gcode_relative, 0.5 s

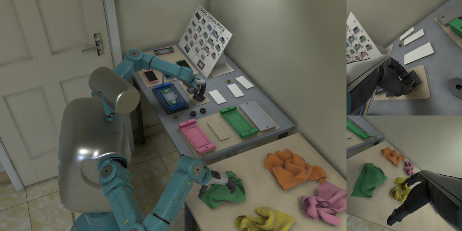R 474 -371 194, 0 0 -100, 100 0 0, 96, tips 15 -12 123, 21 106 124, 4 106 125. L 631 379 28, 0 0 -100, -80 -60 0, 28, tips 15 -25 124, 21 -68 125, 4 -70 125. Base. Camera 163 -1114 1318, 15 72 -68, 97 -23 -2

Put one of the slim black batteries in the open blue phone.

T2 G91 G1 X-0.3 Y0.5 Z18.8 A0.0 B0.1 C0.5 S13.3
